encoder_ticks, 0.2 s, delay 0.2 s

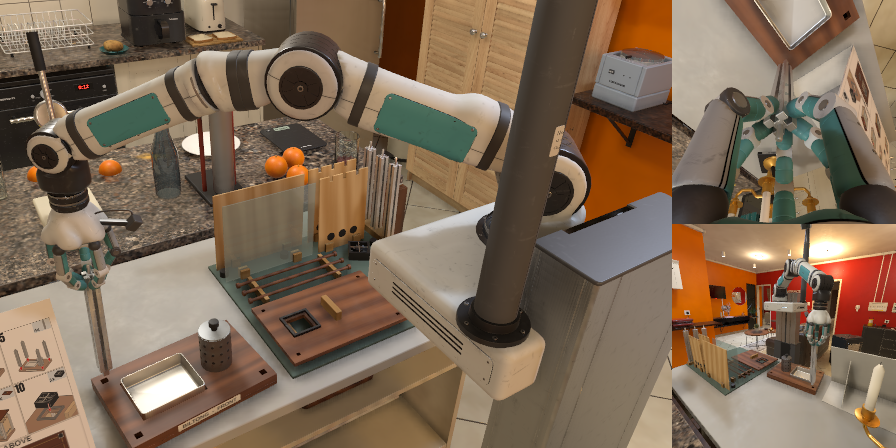R joints -51 65 51 0 65 -43, 510 562 272, -1 -1 -100, -6 100 -1, 17, tips 0 -21 147, 16 -5 145, 8 12 145, -8 12 145, -17 -6 146. Torso joints 984. Base. Camera -428 679 935, 70 -47 -53, -53 -84 5
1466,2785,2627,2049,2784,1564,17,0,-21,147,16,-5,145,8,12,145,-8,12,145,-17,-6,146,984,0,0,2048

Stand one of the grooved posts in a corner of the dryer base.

1458,2810,2583,2054,2800,1547,2,0,6,129,-11,-2,127,9,-9,134,-9,-7,136,11,-4,128,985,0,0,2048
